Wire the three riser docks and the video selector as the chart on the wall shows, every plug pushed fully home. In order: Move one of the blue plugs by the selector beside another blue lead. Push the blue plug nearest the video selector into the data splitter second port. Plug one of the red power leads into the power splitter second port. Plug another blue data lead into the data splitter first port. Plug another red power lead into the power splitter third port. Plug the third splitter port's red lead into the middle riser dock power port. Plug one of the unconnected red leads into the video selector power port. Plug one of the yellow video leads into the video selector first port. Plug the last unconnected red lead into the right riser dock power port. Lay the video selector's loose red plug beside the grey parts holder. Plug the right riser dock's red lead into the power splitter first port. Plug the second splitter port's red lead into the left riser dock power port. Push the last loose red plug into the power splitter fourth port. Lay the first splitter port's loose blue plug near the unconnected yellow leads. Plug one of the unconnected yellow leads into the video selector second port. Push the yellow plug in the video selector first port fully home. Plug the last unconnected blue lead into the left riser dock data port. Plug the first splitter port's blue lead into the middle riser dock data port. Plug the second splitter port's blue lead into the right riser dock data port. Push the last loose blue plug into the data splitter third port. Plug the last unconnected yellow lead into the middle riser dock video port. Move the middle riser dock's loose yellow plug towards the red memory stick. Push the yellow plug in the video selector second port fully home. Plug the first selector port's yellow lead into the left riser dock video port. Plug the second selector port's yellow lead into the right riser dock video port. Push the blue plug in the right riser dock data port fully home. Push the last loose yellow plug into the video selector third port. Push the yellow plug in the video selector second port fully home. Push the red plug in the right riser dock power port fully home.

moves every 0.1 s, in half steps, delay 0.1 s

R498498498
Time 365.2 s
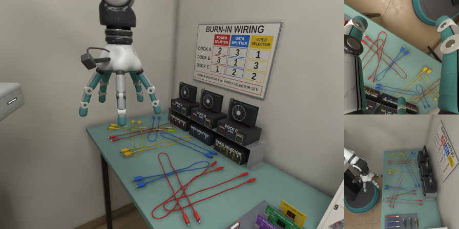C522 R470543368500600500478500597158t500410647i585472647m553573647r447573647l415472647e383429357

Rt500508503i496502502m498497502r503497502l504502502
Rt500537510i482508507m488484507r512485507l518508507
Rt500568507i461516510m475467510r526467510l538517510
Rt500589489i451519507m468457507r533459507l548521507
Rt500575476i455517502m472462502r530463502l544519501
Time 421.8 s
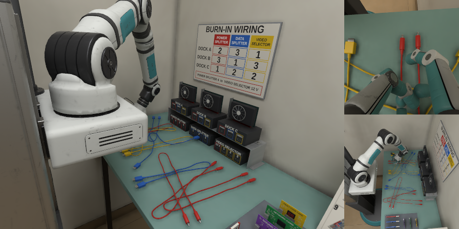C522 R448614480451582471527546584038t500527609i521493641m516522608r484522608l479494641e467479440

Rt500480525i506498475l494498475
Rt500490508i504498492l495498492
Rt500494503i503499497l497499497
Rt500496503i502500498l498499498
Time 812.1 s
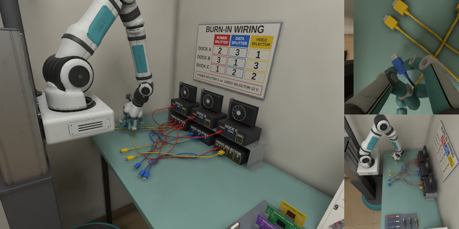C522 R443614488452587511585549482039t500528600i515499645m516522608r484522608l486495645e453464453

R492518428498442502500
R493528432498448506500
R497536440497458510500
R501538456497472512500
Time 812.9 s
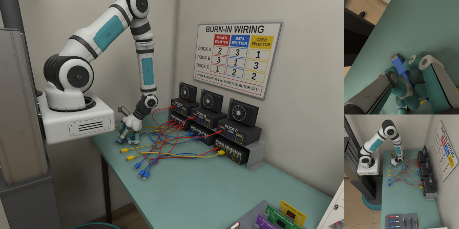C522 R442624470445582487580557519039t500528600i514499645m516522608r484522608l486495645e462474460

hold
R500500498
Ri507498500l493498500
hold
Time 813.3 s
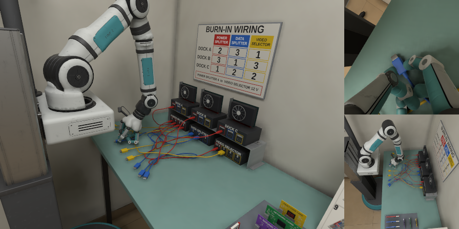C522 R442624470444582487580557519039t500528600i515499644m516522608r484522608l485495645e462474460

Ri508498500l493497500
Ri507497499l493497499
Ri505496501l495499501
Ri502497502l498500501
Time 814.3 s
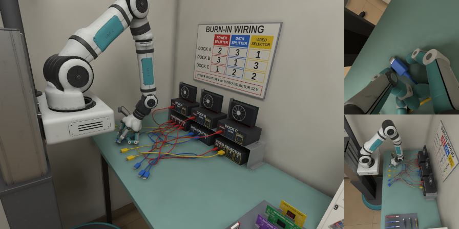C522 R442624470444582487580557519039t500528600i524493647m516522608r484522608l477493647e462474460

R513444491502494496500
R546442472505484488500
R575452454507474481500
R584468447506472479500
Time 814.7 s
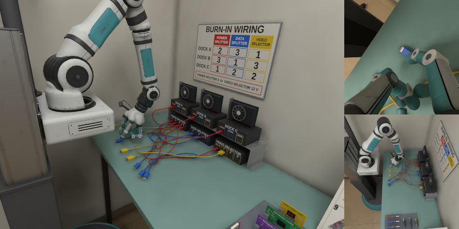C522 R452613464453587484581550530039t500528600i523493647m516522608r484522608l477493647e457463449

R574482448505476484500
R552494454503486490500
R533502463
R516504477
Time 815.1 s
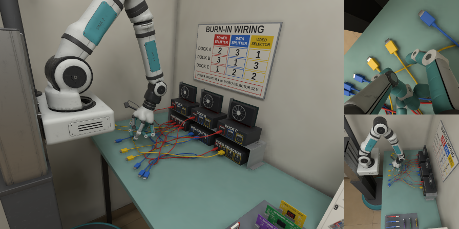C522 R464612455462591482581542540039t500528600i523493647m516522608r484522608l477493647e459460442

hold
hold
hold
hold
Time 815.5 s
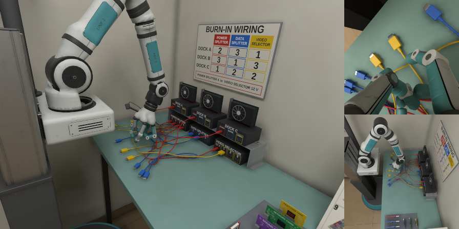C522 R465612454462591481581542540039t500528600i523493647m516522608r484522608l477493647e459461441

R483514489500498500500
R465530483500496500500
R456536479500496500500
R460534481500496500500
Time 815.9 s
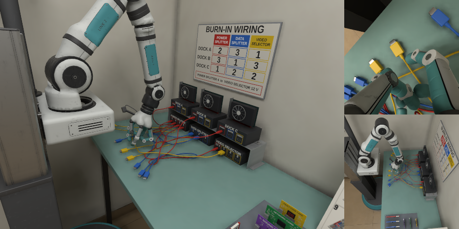C522 R459617451463591480580542542039t500528600i523493647m516522608r484522608l477493647e461463445

R475532486
R491528493
R500520496
R500510498
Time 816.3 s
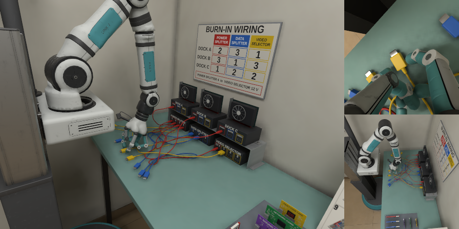C522 R455624449463590479580543543039t500528600i523493647m516522608r484522608l477493647e464467449

R500504498
R500500498
hold
hold
Ri491503500l509503500
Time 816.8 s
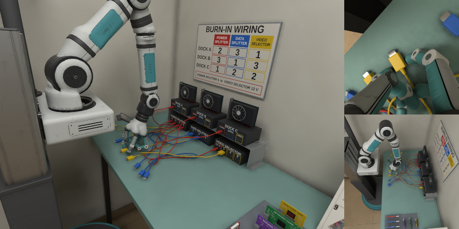C522 R456624450463591480580542543039t500528600i523493647m516522608r484522608l477493647e464468449

Ri485505494l514504495
Ri483506492l517505492
Ri485505491l518506489
Rl518504488
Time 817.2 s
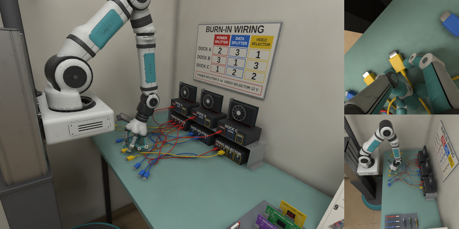C522 R456624450463590480580543543039t500528600i516497645m516522608r484522608l484497645e464468449

Rl518503488
Ri486502492l518501489
Rl517500490
Ri485502491l516500491
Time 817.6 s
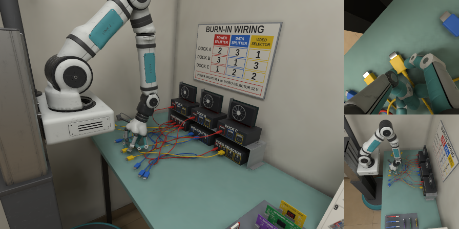C522 R456624450463590480580543543039t500528600i517497645m516522608r484522608l485498644e464468449

hold
hold
R500490498
R500478498
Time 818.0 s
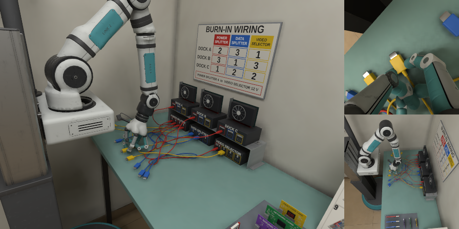C522 R456624450463590480580543543039t500528600i517498645m516522608r484522608l486498644e464467449

R498462496
R498456496
R500470498
hold
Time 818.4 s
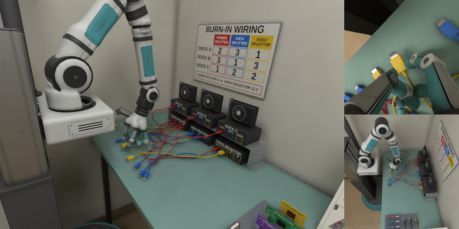C522 R455616450463591480580542543039t500528600i517498645m516522608r484522608l486498644e459461444

R500498498
hold
hold
hold
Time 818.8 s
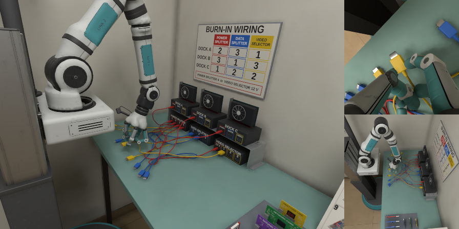C522 R455616450463591480580543543039t500528600i517498645m516522608r484522608l486498644e459461444

R500470498502488498500
R504442496504476496500
R522428478504462496500
R547432456504450496500
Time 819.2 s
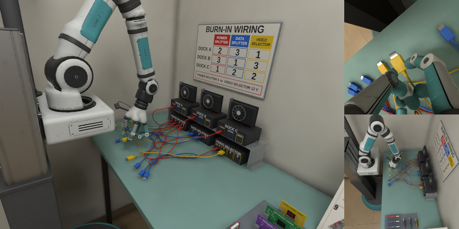C522 R458606448469592476572539557039t500528600i517498645m516522608r484522608l486498644e449454437

R569454438504448496500
R583478429502448496500
R590492427500446498500
R591496429500442498500
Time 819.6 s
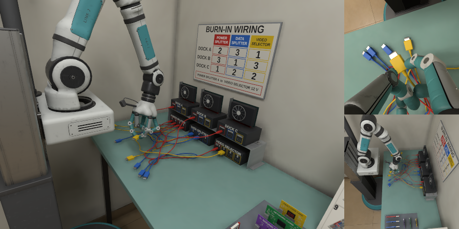C522 R475600433482593469545536582039t500528600i517498645m516522608r484522608l486498644e447451427

R587498431500442498500
R585498433500442498500
R583500435498442498500
R581500437498440498500
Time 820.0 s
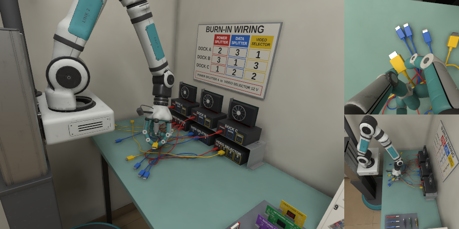C522 R494599419497594465506535593039t500528600i517498645m516522608r484522608l486498644e451451422

R578502442498440498500
R576502446498442498500
R574502450500442498500
R572504452500442498500
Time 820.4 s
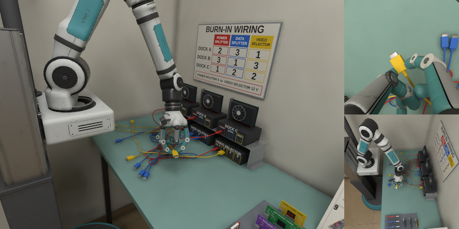C522 R511600407513594467465535587039t500528600i517498645m516522608r484522608l486497644e455452417

R571506454500442498500
R569506456500442498500
R567506461500442498500
R565508465500442498500
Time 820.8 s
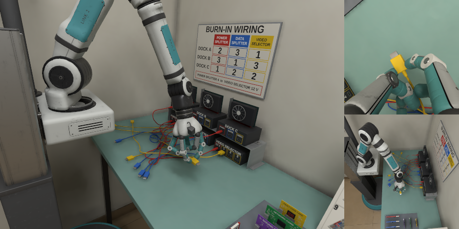C522 R527601398526594476432535564039t500528600i517499645m516522608r484522608l486497644e461454411

R564508469500448496500
R560508475500456494500
R557510487499456492500
R554512500499454492500
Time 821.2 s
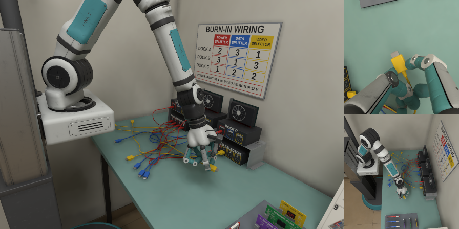C522 R541604394536592487414538535039t500528600i517500645m516522608r484522608l486496644e467458405

R550514518499450492500
R541516541499444492500
R528520572497438492500
R518524597497436492500
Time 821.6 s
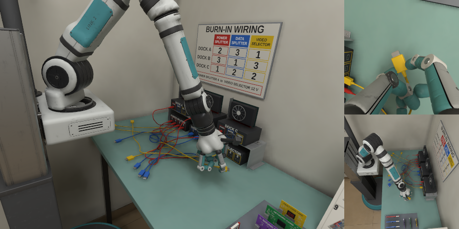C522 R550609403542591503410542496039t500528600i517500644m516522608r484522608l486496644e474463405

R515530607499444490500
R518534605503454490500
R531540590504458494500
R540540571502460496500
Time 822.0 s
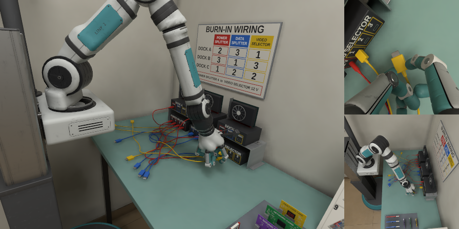C522 R556616426544588519420548463039t500528600i517500644m516522608r484522608l486496644e482471412

R536534547502470498500
R526522528502480500500
R513508513502490500500
R502500504
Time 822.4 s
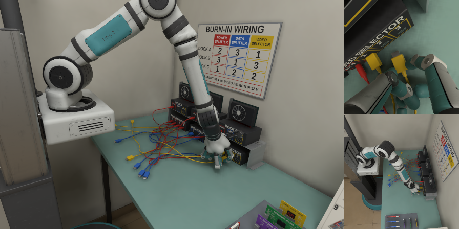C522 R562622433540588527428548450039t500528600i517500644m516522608r484522608l486496644e488477413

hold
hold
R502500502502492498500
R506500506502484498500
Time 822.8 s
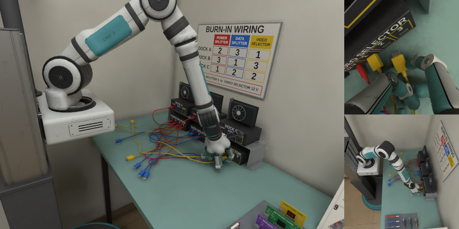C522 R562622434540587529429549449039t500528600i517500644m516522608r484522608l486496644e489478413

R506498506502482498500
R506498506504484498500
R504498506
R506498504
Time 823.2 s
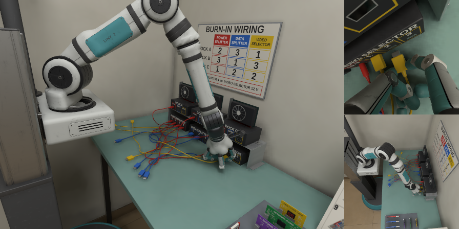C522 R564622435538586534436551443039t500528600i517500644m516522608r484522608l486496644e490480412

R504498504500498500500
hold
hold
hold
